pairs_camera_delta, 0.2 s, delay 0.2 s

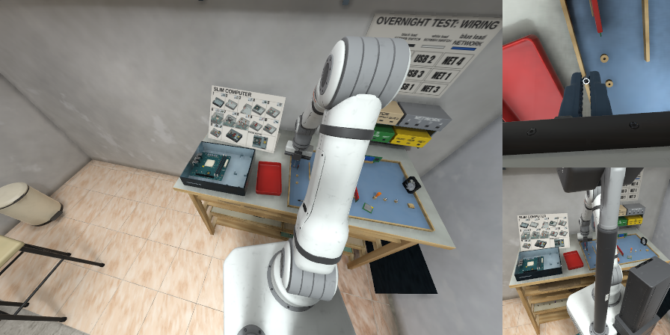R 206 -13 798, 0 65 76, 94 26 -22, 8. Base. Camera 1536, 0 -65 -76

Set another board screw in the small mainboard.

position x=-75 y=-30 z=+5 rotation rx=+0.0 ry=-15.2 rz=-17.5 grip=-7 | base forward=+0 left=+0 turn_left=+0.0
